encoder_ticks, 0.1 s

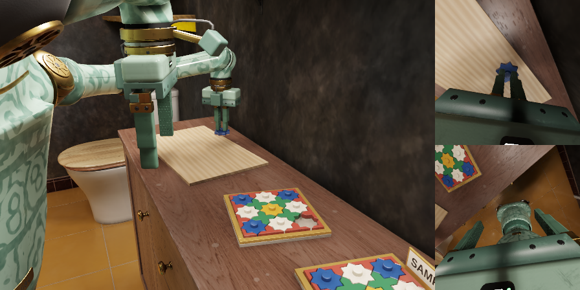R joints 136 13 -89 105 -96 110 -123, 412 3 1000, 0 0 -100, 0 -100 0, 110. L joints 57 77 -28 77 120 -124 -76, 480 605 826, 0 1 -100, 93 -38 0, 13. Torso joints 166. Base. Camera 515 -450 1169, -5 93 -36, 100 4 -3
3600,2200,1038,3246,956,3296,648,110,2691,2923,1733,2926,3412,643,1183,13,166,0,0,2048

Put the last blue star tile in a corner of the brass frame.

3600,2201,1038,3247,956,3295,648,110,2732,2881,1698,3001,3428,607,1293,0,166,0,0,2048
